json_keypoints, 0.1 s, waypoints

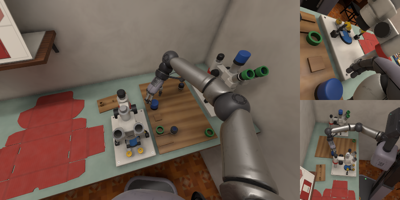R 501 14 84, 0 0 -100, -74 67 0, 59, tips 12 3 105, 20 75 106, 5 75 105, -9 34 55. Base. Camera 124 5 590, 59 5 -81, 8 -100 0
{"arm": {"points": [500.3, 13.8, 204.4, 530.1, -12.8, 84.5, 471.6, 40.4, 84.3], "thumb": [12.3, 3.1, 104.5], "index": [20.1, 74.6, 105.5], "middle": [5.5, 75.0, 105.3], "ring": [-8.5, 34.0, 55.2]}, "base": [0.0, 0.0, 0.000]}

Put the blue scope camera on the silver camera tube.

{"arm": {"points": [498.1, 14.5, 163.1, 529.5, -11.1, 43.5, 471.2, 42.0, 42.8], "thumb": [12.5, 3.0, 104.5], "index": [20.1, 74.8, 105.5], "middle": [4.9, 74.9, 105.2], "ring": [-8.6, 34.0, 55.3]}, "base": [0.1, -0.1, 0.000]}
